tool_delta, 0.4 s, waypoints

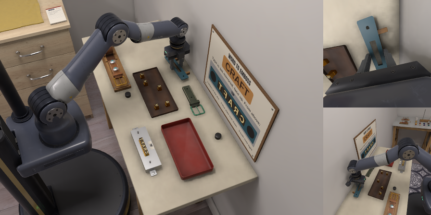R 66 1090 1127, 0 100 0, 89 0 45, 40. Base. Camera 1117, 0 78 62, 100 0 0

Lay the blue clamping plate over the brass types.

R500500494500500500488 B500500500
